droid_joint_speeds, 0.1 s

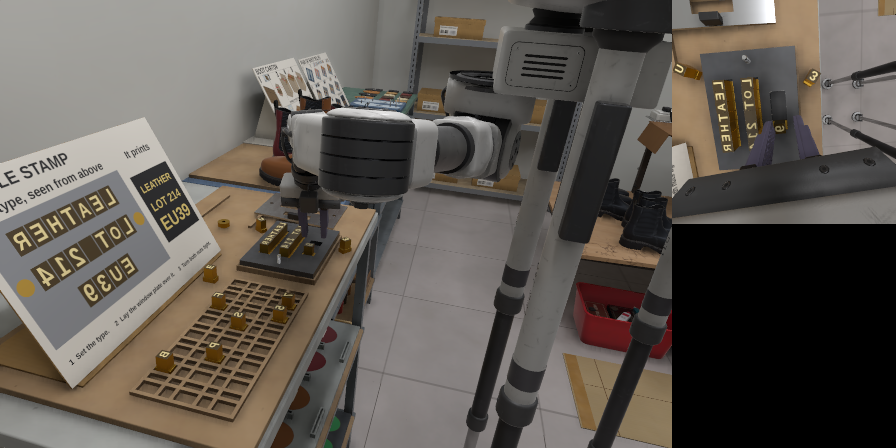R joints -76 100 95 145 82 66 15, 524 -35 84, -1 -26 -97, -99 -16 5, 27. Torso joints 676. Base. Camera 264 805 502, 23 -88 -42, -96 -28 6

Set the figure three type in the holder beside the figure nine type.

[0.86, 0.44, 0.04, 0.11, -0.02, 0.12, -2.30, 0.78, 0.000, 0.000, 0.000, 0.00]
